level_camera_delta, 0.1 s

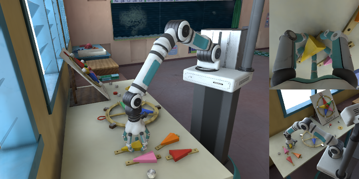R -15 589 727, 5 100 2, 3 2 -100, 65, tips 0 -39 147, 38 -13 147, 24 33 147, -24 34 147, -38 -13 146. Base. Camera 610, -2 37 93, 100 5 0

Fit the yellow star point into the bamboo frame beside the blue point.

R501499500500500501499t500500500i500500500m500500500r500499500l501500500 B500500500
